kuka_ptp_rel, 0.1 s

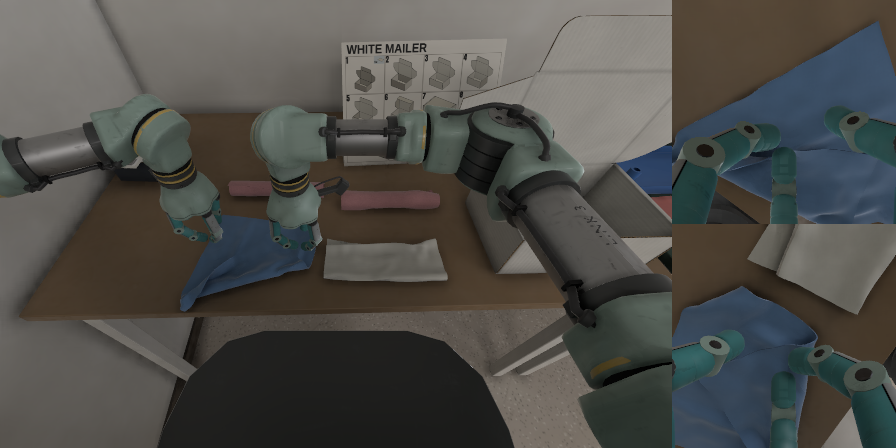R joints 87 3 -92 90 122 -107 -51, 451 73 65, -1 0 -100, -99 13 0, 26, tips 0 -39 147, 10 6 147, -11 6 147. L joints 87 50 -91 109 -126 106 18, 470 259 64, 0 0 -100, 99 -13 0, 26, tips 0 40 146, 10 -6 147, -10 -6 147. Torso joints 306. Base. Head 0 50. Camera 103 2 537, 64 0 -77, 0 -100 0

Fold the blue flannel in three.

R: PTP_REL {A1 -0.37, A2 0.00, A3 -0.41, A4 0.36, A5 -0.86, A6 0.49, A7 0.53}
R: GRIP(25.7)
L: PTP_REL {A1 -0.58, A2 0.01, A3 -0.08, A4 -0.12, A5 -0.33, A6 -0.68, A7 0.01}
